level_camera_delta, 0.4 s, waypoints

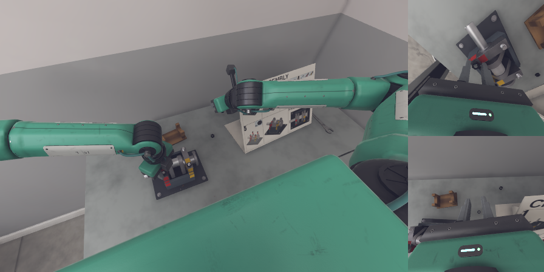R 52 463 493, -36 71 60, 86 -1 51, 25. L -144 556 243, -1 100 0, 43 0 90, 25. Base. Head -22 54. Camera 682, 0 81 58, 100 0 0

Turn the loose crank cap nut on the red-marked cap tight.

R500500500 L500500499500501500475 B500500500 E500500
